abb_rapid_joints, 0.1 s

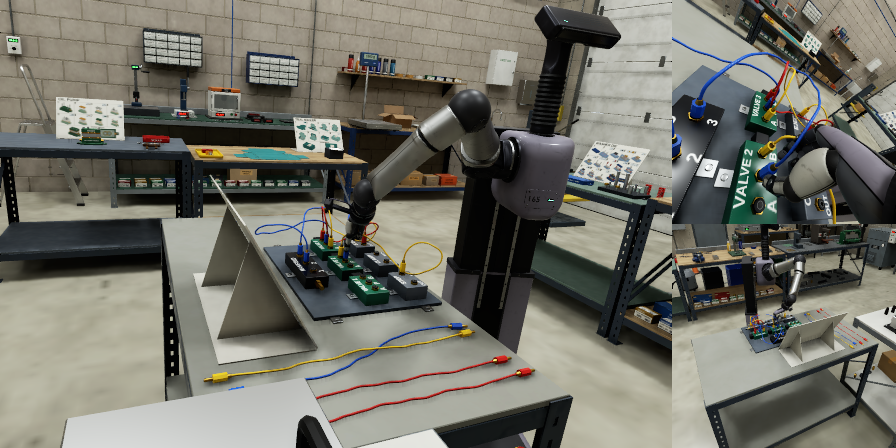R joints 122 22 -61 116 10 -35 123, 103 -498 91, -3 -17 -98, -98 18 0, 14, tips 12 21 104, 13 60 105, 5 36 62, -8 34 55. Torso joints 828. Base. Camera 1284 -617 503, -96 7 -29, 4 100 8
MoveAbsJ [122.4,21.7,-60.8,115.8,10.4,-35.1,123.1], vmax, fine, tool0;
g_MoveTo 14.0;
Set_thumb [12.4,21.3,104.4];
Set_index [12.7,59.5,105.4];
Set_middle [5.5,36.2,61.6];
Set_ring [-8.3,34.1,55.5];
Set_torso [828.5];
Set_base [0.0,0.0,0.0];

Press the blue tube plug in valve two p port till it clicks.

MoveAbsJ [122.5,21.5,-60.9,115.9,10.4,-35.2,123.1], vmax, fine, tool0;
g_MoveTo 13.2;
Set_thumb [12.6,21.0,104.4];
Set_index [12.7,58.2,105.0];
Set_middle [5.5,36.3,62.3];
Set_ring [-8.3,34.2,55.6];
Set_base [-0.1,-0.1,0.0];
